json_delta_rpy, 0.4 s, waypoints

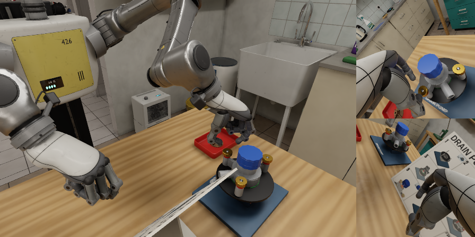R 601 -178 132, 0 0 -100, 90 43 0, 23, tips 15 24 122, 17 78 124, 7 47 80, -11 44 71. L 729 122 144, 0 1 -100, -67 -74 0, 19, tips 16 -25 122, 17 -75 123, 7 -47 80, -11 -44 71. Base. Camera 899 -278 477, -55 65 -53, 76 65 0

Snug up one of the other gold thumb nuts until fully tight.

{"right": {"position": {"x": -0.2, "y": 0.2, "z": 0.2}, "grip": 0.21, "thumb": {"thumb_x": -0.3, "thumb_y": 0.4, "thumb_z": 0.0}, "index": {"index_x": -0.3, "index_y": -0.5, "index_z": -0.1}, "middle": {"middle_x": 0.0, "middle_y": 0.0, "middle_z": 0.1}, "ring": {"ring_x": 0.0, "ring_y": 0.0, "ring_z": -0.2}}, "left": {"position": {"x": 13.9, "y": 7.1, "z": 46.9}, "rotation": {"roll": 0.0, "pitch": -0.1, "yaw": -17.2}, "grip": 0.15, "thumb": {"thumb_x": -0.1, "thumb_y": -2.1, "thumb_z": -0.5}, "index": {"index_x": 0.0, "index_y": 1.5, "index_z": -0.5}, "middle": {"middle_x": 0.0, "middle_y": 0.0, "middle_z": 0.1}, "ring": {"ring_x": 0.0, "ring_y": -0.2, "ring_z": -0.1}}}
